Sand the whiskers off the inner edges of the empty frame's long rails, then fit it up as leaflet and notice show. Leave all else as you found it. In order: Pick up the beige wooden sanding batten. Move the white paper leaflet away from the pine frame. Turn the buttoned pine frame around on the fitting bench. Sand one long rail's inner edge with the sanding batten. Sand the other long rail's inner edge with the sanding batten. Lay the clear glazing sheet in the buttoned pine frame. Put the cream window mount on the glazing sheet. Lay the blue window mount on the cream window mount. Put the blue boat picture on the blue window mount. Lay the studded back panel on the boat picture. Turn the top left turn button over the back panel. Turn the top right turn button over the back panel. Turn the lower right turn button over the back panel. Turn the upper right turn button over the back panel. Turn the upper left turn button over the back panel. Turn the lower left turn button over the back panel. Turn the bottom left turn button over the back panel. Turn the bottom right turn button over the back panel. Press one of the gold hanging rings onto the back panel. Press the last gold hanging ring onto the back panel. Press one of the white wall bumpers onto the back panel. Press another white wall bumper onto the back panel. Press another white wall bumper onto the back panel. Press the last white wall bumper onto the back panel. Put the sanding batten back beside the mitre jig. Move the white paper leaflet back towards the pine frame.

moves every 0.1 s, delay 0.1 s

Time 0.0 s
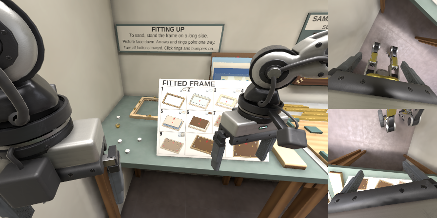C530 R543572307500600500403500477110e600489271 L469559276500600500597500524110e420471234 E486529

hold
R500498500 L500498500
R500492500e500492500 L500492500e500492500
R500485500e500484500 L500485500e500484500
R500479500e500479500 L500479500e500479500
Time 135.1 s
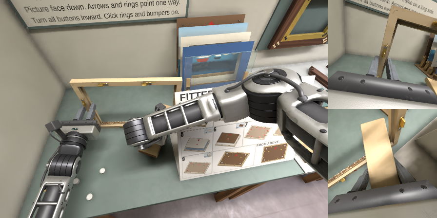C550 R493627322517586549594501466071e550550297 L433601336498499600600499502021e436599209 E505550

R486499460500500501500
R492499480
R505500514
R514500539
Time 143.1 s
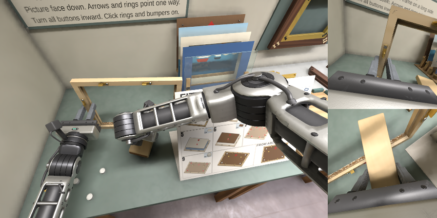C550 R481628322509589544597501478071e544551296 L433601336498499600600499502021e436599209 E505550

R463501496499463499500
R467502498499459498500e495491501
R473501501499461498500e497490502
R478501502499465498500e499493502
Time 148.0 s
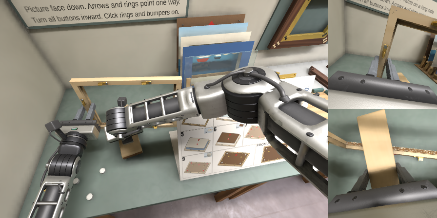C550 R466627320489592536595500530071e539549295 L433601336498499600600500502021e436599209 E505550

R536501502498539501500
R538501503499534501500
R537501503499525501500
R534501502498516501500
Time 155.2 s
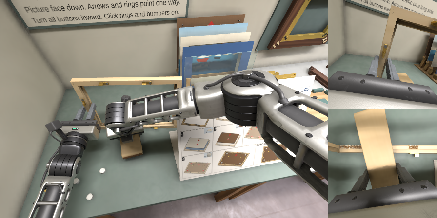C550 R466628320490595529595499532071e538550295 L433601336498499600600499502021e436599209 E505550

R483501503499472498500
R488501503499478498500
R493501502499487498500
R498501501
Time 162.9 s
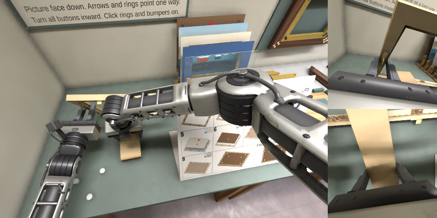C550 R469628319498598520599500511071e536548295 L433602336498500600600500502022e436599209 E505550

R533499504500530501500e524502504
R529499502500519501500e522500504
R522499501500511500500e517497503
R512499501500505500500
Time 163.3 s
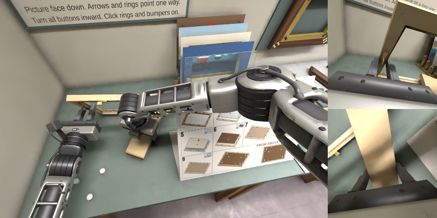C550 R483628320505598519594502465071e546548296 L433602336498500600600500502022e436599209 E505550

hold
R502500501
hold
R502500500
R500499496
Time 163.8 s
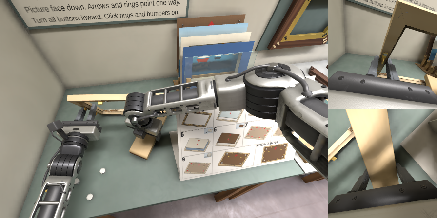C550 R486628320505598519593502462071e549548297 L433602336497500600600500503022e436599209 E505550

R498498491
R494495482499500500500
R491493475499497500500
R494492469498489499500
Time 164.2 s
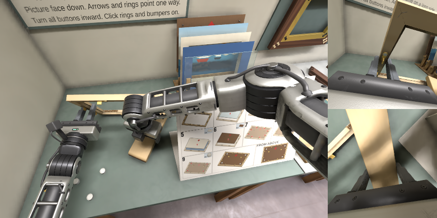C550 R485627316506598518592502461071e549548297 L433602336498500600600500502022e436599209 E505550

R499492466497481499500
R503492463496475500500
R505492462495471500500
R506491461495470499500 L500499500498500499500
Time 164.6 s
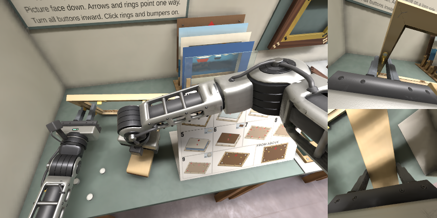C550 R484623300501599514600500491071e552545298 L433602336498500600600500502022e436599209 E505550

R506492464495472499500 L500499500495500499500
R503496476497481500500 L500499500490500498500
R500502489498491500500 L500499501487500498500
R498511496499497500500 L500498501485500498500
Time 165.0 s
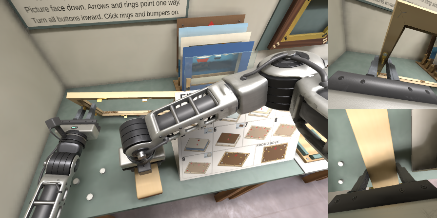C550 R486621287498600508597500525071e553543298 L433602337498511599600500502022e431599210 E505550

R498519497500499500500e493509498 L500498501485501498500
R499521498e494509498 L500498500485501498500
R500519500 L500498500485500499500
R501514501 L501499500485500499500
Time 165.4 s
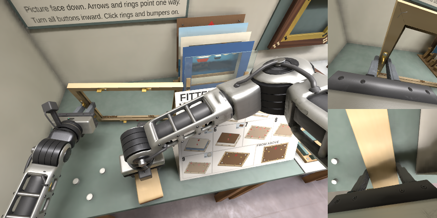C550 R485628286498600508596500527071e552546298 L433601337499531595600499502022e424599214 E505550

R500510500 L501500499487500498500
R499505499 L500503499492500498500
R500502500500500500515 L500504499497500499500
L500503500
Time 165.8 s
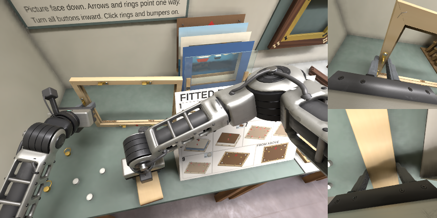C550 R485633286498600508596500527071e551549297 L433602337499548588600499502022e420599221 E505550

hold
hold
R500500500501500500500
R500500501504500500500
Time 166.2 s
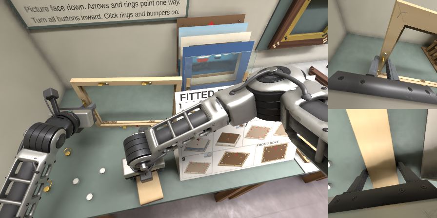C550 R485633286498600508596500527086e551549297 L433602337499548588600499502021e420599221 E505550

R500500501507500502500
R500500501513500504500
R500500501519500505500
R499499501522500506500 L500500500500500500500
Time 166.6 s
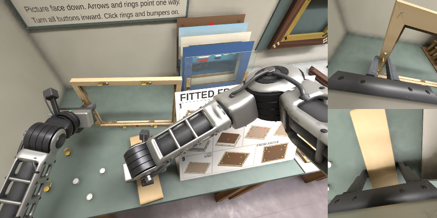C550 R485633287494597523596500527086e551549297 L433602337499548588600499502021e420599221 E505550

R499499501523500507500
R499499501518500506500
R499498500512500504500
R500499501506500502500
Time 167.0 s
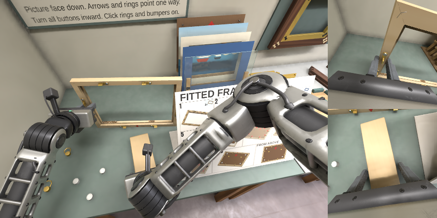C550 R485632287486586549596500527086e547552296 L433602337499548588600499502021e420599222 E505550

R500500500502500500460
R500500500500500500460
R499500500500500500460e497496501
R500500500500500500490e496497500
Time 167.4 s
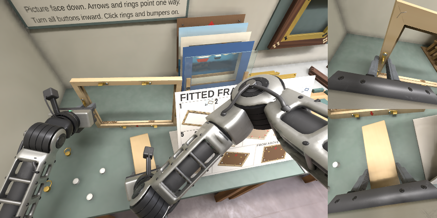C550 R485632287485584552596500527071e546554295 L433602337499548588600499502021e420599222 E505550

R500499500500500500490e499499500
R500495500500500500490
R500489500
R500480501
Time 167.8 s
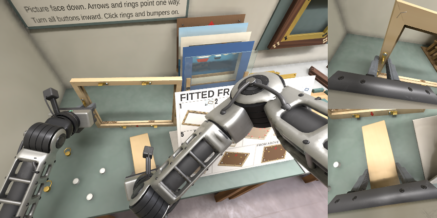C550 R485631287485584552596500527071e546552295 L433602337499548588600499502021e420599221 E505550

R501473501
R501476501
R502483503501501500500
R502491502
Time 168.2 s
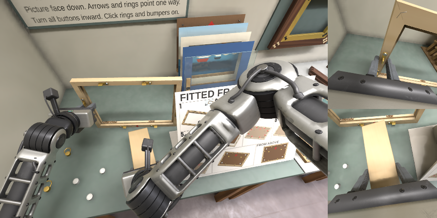C550 R485622287486584552596500527071e547547297 L433602337499548588600499502021e420599221 E505550

R501497501500501500500
hold
hold
R499501508501505500500 L500502500
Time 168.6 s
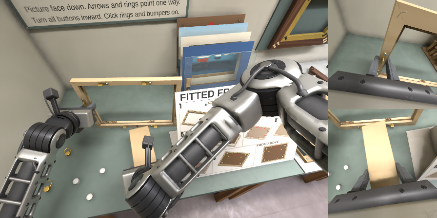C550 R486620288486584552597500526071e548546297 L433602337499548588600499502021e420599221 E505550

R499502517501512500500e496502499 L500503500
R498504530500520500500e494505498
R497505540500527500500e492509497
R498507544500530501500e490510496
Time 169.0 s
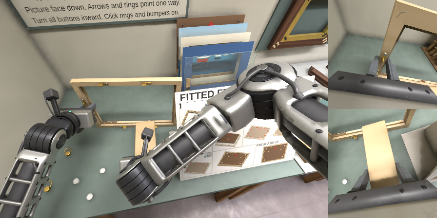C550 R485622298499584554600499503071e547548297 L433602337499548588600499502021e420599221 E505550

R498507542501528501500
R503508534501520501500
R506508525501511501500
R508508516
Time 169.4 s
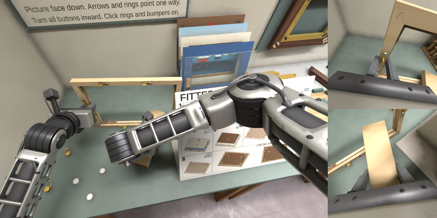C550 R486626315517584551594501467071e543552295 L433602337499548588600499502021e420599221 E505550

R505506511500501501500
R499503514500499500500
R491502518499496500500
R480502513499490501500
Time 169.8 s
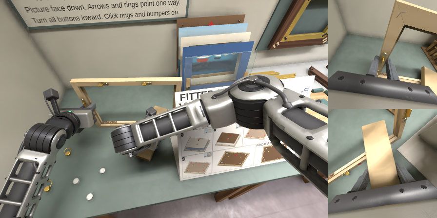C550 R486627321517583552595500468071e542553295 L433602337499548588600499502021e420599221 E505550

R473502504499486501500
R474502499499486501500
R482502498499489500500
R496502499499497501500
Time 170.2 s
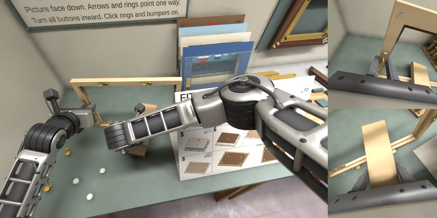C550 R477627323509583555599500483071e539552294 L433602337499548588600499502021e420599221 E505550

R510502499498506501500
R522502500498512501500
R528502500498514501500
R527502500498511501500
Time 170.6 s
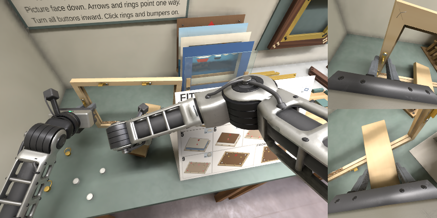C550 R482627323513583554597501475071e540552295 L433602337499548588600499502021e420599221 E505550

R520502499498507501500
R505502499498502501500
R490502500498498501500
R477502499499492501500
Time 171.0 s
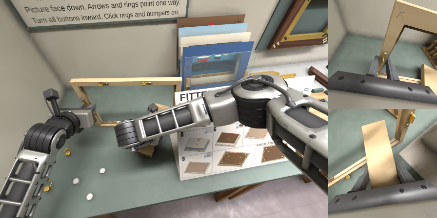C550 R487627323517584552595501468071e545553295 L433602337499548588600499502021e420599221 E505550

R471502499499486500500
R466502498499478500500
R464502498498471500500e490493500
R464503498498466499500e494491501
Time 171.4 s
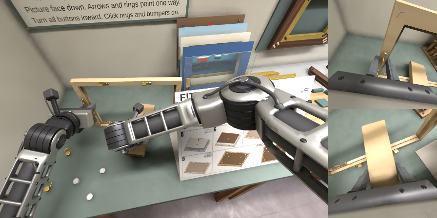C550 R475627322505584555600500491071e539552294 L433602337499548588600499502021e420599221 E505550

R466503499498463499500e498491502
R471503500498464498500
R476502501498468498500
R482502502498474498500e502500501
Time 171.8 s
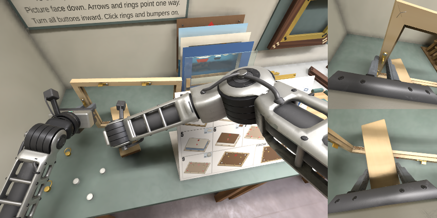C550 R461628323479584550591499541071e537549295 L433603337499548588600499502021e420599221 E505550

R488502500499480498500e505505500
R503501488499489498500e512504502
R516501476e518499504
R516500476
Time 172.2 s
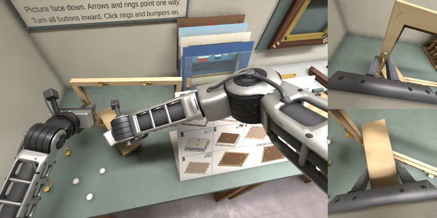C550 R460627320469585544580498560071e540549295 L433602336499548588600499501021e420599221 E505550

R508500486
R494501506499498499500
R482501520
R481501521
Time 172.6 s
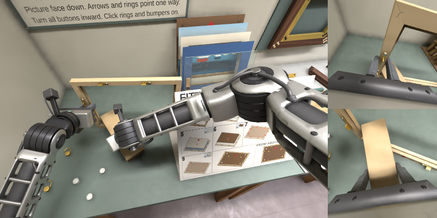C550 R461627319470585543579498561071e543549296 L433602337499548588600499502021e419599221 E505550

R489501510
R504501491499498500500
R516500476
R516500475
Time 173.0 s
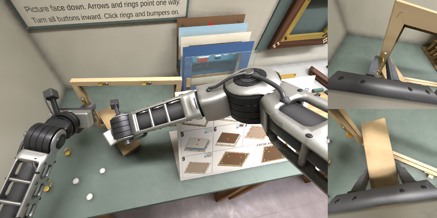C550 R460627321470585543579497561071e540549295 L433602337499548588600499501021e420599221 E505550

R508500486
R494500506499499499500
R482501521e481497497
R481501521
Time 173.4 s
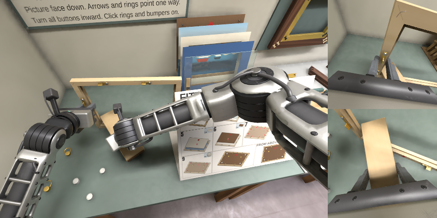C550 R461627319470586541579498561071e543549296 L433602337499548588600499502021e419599221 E505550

R490501510
R505501492
R516500477
R517500476
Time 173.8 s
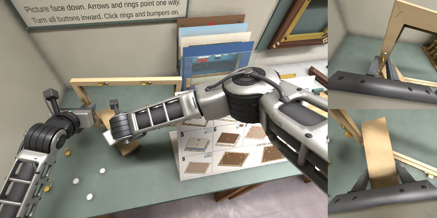C550 R460628320471586542579497561071e540549295 L433602337499548588600499502021e420599221 E505550

R509500487
R494500507499499499500
R482500522
R482501522
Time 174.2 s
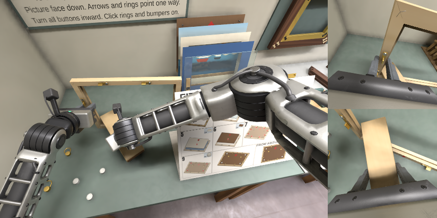C550 R461628319471587541579497562071e543548296 L433602337499548588600499502021e419599221 E505550

R490501511
R505501492
R517500477e516495505
R518500476499499500500
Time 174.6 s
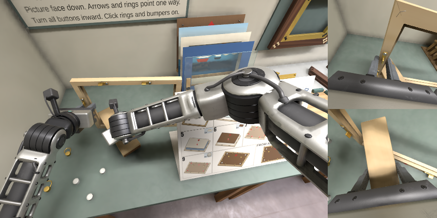C550 R461628318471586541579497561071e541548296 L433602337499548588600499502021e420599221 E505550

R509500488
R494500507
R483500522
R482501522
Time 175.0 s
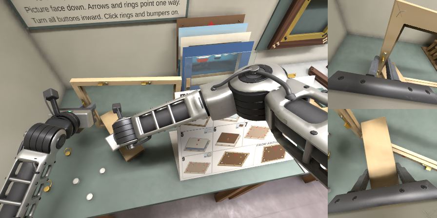C550 R459628320471587540579498562071e540548296 L433602337499548588600499502021e420599221 E505550

R490501511
R506501492499499500500
R517500477
R518500476
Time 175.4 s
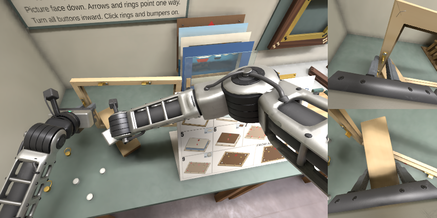C550 R459628320471587540579497562071e539548295 L433602337499548588600499502021e420599221 E505550

R509500487
R494500508
R482501522
R482501521e482500496
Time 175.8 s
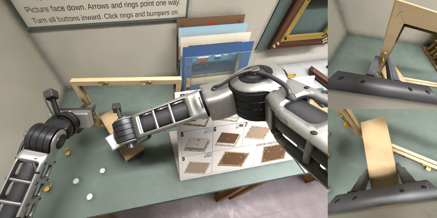C550 R459628320472587540579498562071e540548296 L433602337499548588600499502021e420599221 E505550

R490501512e487499498
R495502505499499500500
hold
hold
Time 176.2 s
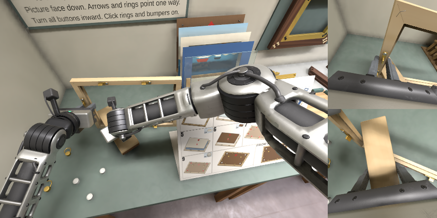C550 R457627324472587540579497561071e537548295 L433602337499548588600499502021e420599221 E505550

hold
R510501486497499499500
R519501474496499498500
R518501476497498497500
R510501487
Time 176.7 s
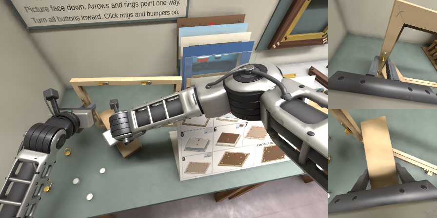C550 R461627317473588538579498561071e542547296 L433602337499548588600499502021e420599221 E505550

R495502505498499498500
R483502520
R482502521
R490502510e491508496
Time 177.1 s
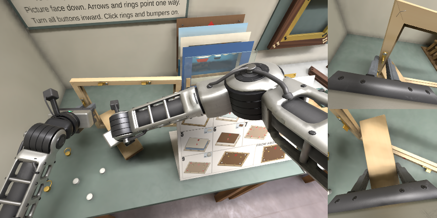C550 R459627320474589537579498561071e539547296 L433602337499548588600500502021e420599221 E505550

R505502491e509509500
R517501477499498499500e520504504
R517500476498498499500
R509500487
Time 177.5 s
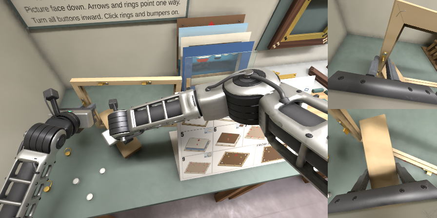C550 R462627317475589537579497561071e542549296 L433602337499548588600499502021e420599221 E505550

R494500506
R482501521
R481501521
R489502510
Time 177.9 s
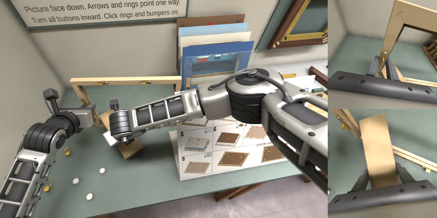C550 R460627320475590536579497562071e539550295 L433602337499548588600500502021e419599221 E505550

R504501492499499500500
R516500477
R517500477
R509500487
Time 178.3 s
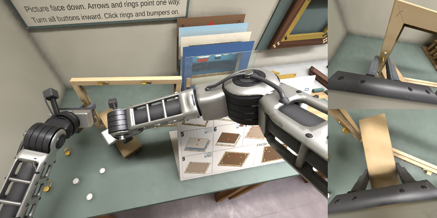C550 R462627317475590536579497561071e542549296 L433602337499548588600500502021e420599221 E505550

R494501506
R482501521
R482501521499499500500
R490502511
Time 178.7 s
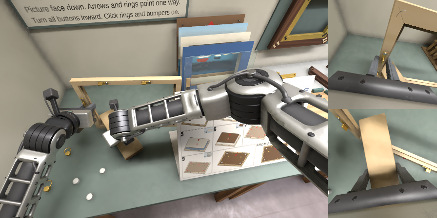C550 R459627321476590535579497561071e538550295 L433602337499548588600500502021e420599222 E505550

R505501492499498500500
R516501478
R517500477e516494505
R509500487
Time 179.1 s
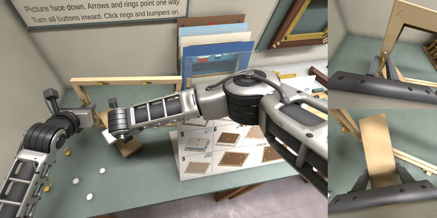C550 R461627318475590535579497562071e541550295 L433602336499548588600500502021e420599221 E505550

R494501506
R482501521
R481501522499499499500
R489502511
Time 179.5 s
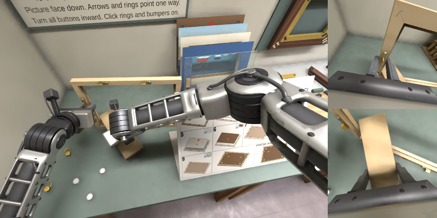C550 R459628321476591534579498562071e537550295 L433603337499548588600500502021e420599221 E505550

R505501491
R517501477
R517500477
R509500487
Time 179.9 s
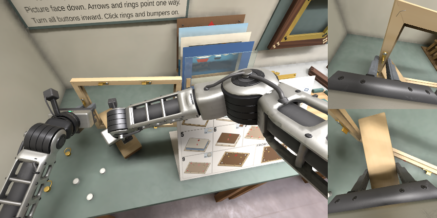C550 R461628318476591535579497561071e540549295 L433603336499548588600500502021e420599221 E505550

R494500506
R482501522499499500500
R481501522499499500500
R490502510
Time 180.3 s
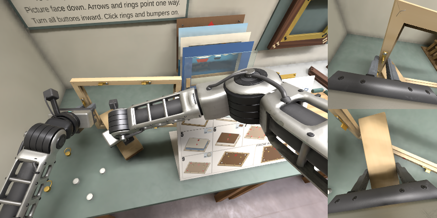C550 R459628320476591534579498562071e538550295 L433603337499548588600500502021e420599221 E505550

R505501492
R517501477
R517500477
R509500487
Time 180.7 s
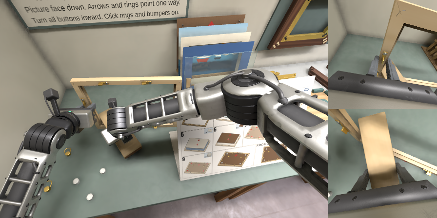C550 R461628318476591534579497561071e540549295 L433603336499548588600500502021e420599221 E505550

R494500507499499499500
R482501522
R482501522
R490501511
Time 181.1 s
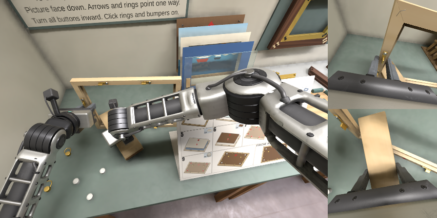C550 R458628321477592533578497562072e536550294 L433603337499548588600500502021e420599221 E505550

R506501492e506496503
R517500477
R518500477499499500500
R509499488
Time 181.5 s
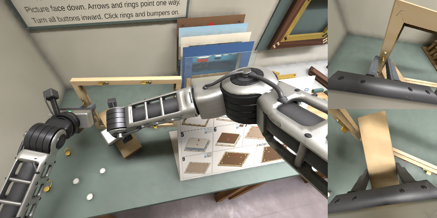C550 R461628318477591533579497562071e539549295 L433603337499548588600499502021e420599221 E505550

R494500508
R482500522499499500500
R482501522
R490501511
